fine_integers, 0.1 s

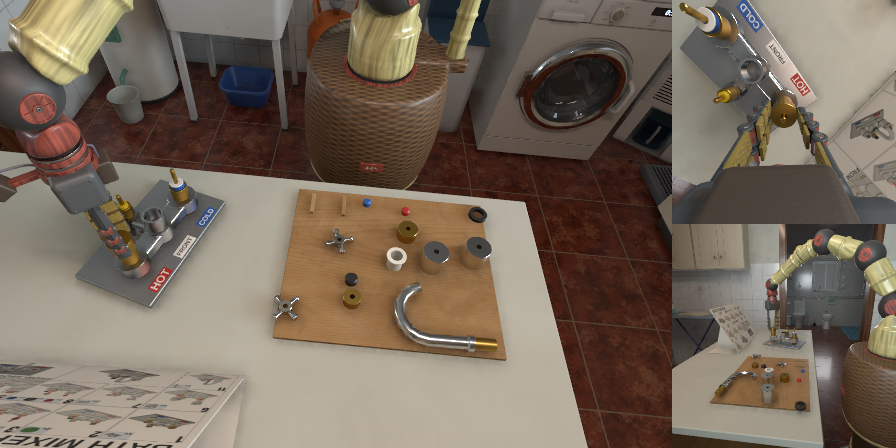R 587 -440 122, -1 0 -100, 81 59 -1, 38. Camera 952 -96 686, -60 1 -80, -5 100 5
58660,-44008,12240,-14230,-27942,104,3812

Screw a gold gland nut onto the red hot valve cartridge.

58606,-43967,11730,-14233,-27946,107,2735
